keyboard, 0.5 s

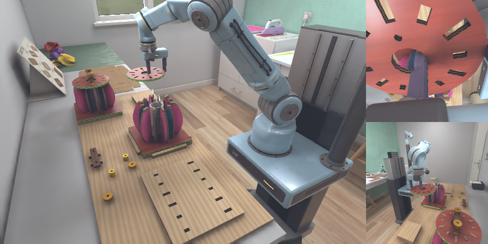R -140 314 916, 0 100 0, 89 0 45, 59. Base. Camera 540, 0 53 85, 100 0 0

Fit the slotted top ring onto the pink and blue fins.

> d44 r9 s130 x6
